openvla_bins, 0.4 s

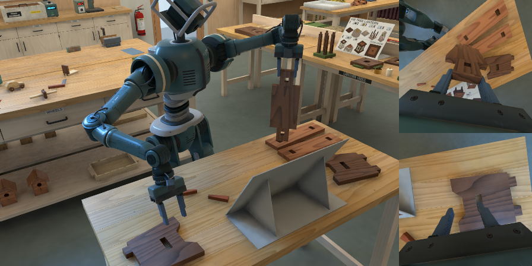R -80 271 1132, 24 96 18, -82 29 -49, 55. L 368 -249 1471, 3 90 44, 96 10 -28, 56. Base. Camera 1726, -4 -88 -47

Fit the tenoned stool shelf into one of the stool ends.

129 138 129 127 129 127 129 128 128 128 128 128 128 116 128 128 128
